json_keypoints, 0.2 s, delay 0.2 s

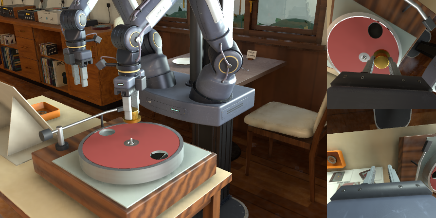R 430 -174 218, 0 0 -100, -1 100 0, 36. L 474 147 197, -1 0 -100, -93 -36 1, 39. Base. Camera 1108 873 593, -68 -64 -37, -68 74 -3
{"right": {"points": [430.4, -174.5, 338.1, 430.6, -202.2, 218.0, 430.2, -146.5, 218.1]}, "left": {"points": [474.6, 147.4, 317.0, 446.5, 136.1, 197.2, 501.3, 157.6, 196.8]}, "base": [0.0, 0.0, 0.000]}

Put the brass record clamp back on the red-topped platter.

{"right": {"points": [430.3, -174.5, 338.1, 430.4, -202.2, 218.1, 430.1, -146.6, 218.1]}, "left": {"points": [524.3, 194.6, 312.7, 509.8, 174.2, 192.8, 537.6, 214.1, 192.6]}}
